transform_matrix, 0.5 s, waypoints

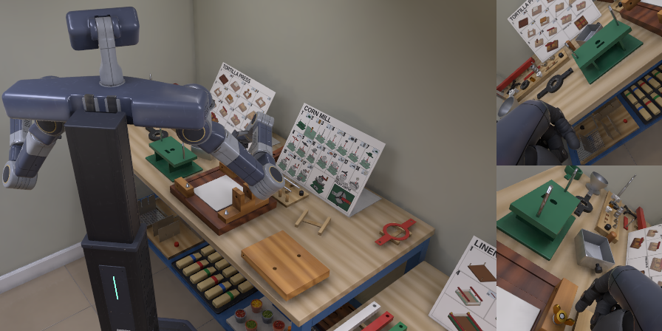R 466 -291 116, -3 6 -100, 74 67 2, 25, tips 15 19 124, 15 74 126, 6 44 74, -10 40 66, -21 40 59. L 389 366 207, 0 0 -100, -70 71 0, 9, tips 18 -30 107, 18 -64 108, 7 -44 74, -10 -40 66, -21 -39 60. Base. Camera -1198 -497 1172, 83 8 -54, 10 -99 1
right matrix: -0.668 0.744 -0.027 0.466 0.741 0.668 0.061 -0.291 0.064 0.020 -0.998 0.116; gripper: 0.025; thumb: 0.015 0.019 0.124; index: 0.015 0.074 0.126; middle: 0.006 0.044 0.074; ring: -0.010 0.040 0.066; little: -0.021 0.040 0.059
left matrix: -0.711 -0.703 -0.002 0.389 -0.703 0.711 0.000 0.366 0.001 0.001 -1.000 0.207; gripper: 0.009; thumb: 0.018 -0.030 0.107; index: 0.018 -0.064 0.108; middle: 0.007 -0.044 0.074; ring: -0.010 -0.040 0.066; little: -0.021 -0.039 0.060
base: 0.000 0.000 0.000

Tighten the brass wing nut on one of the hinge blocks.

right matrix: -0.961 0.275 -0.002 0.446 0.275 0.961 0.006 -0.303 0.003 0.006 -1.000 0.117
left matrix: -0.711 -0.703 -0.002 0.389 -0.703 0.711 0.000 0.367 0.001 0.001 -1.000 0.207; little: -0.021 -0.039 0.059
base: 0.000 0.000 0.001
